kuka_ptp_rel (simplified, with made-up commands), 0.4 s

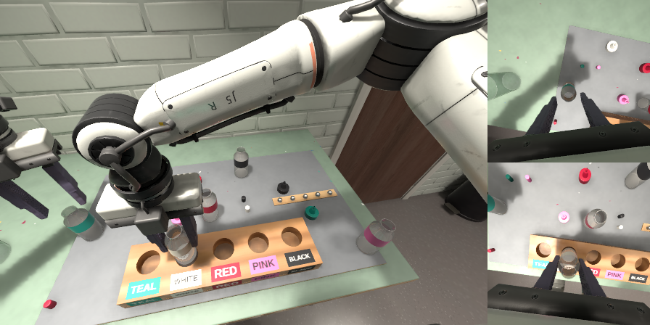R joints 113 -2 -103 98 -69 74 -85, 332 82 120, 0 0 -100, 0 -100 0, 46. L joints 112 62 -107 102 -80 90 -121, 450 334 141, 0 0 -100, 34 -94 0, 59. Torso joints 333. Base. Camera 151 -15 489, 71 -13 -69, -18 -98 0

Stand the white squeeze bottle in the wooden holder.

R: PTP_REL {A1 -1.34, A2 -0.39, A3 -1.34, A4 0.18, A5 -1.51, A6 -1.34, A7 0.45}
R: GRIP(42.9)
L: PTP_REL {A1 -3.20, A2 0.37, A3 -0.83, A4 0.78, A5 -2.31, A6 -3.33, A7 0.36}
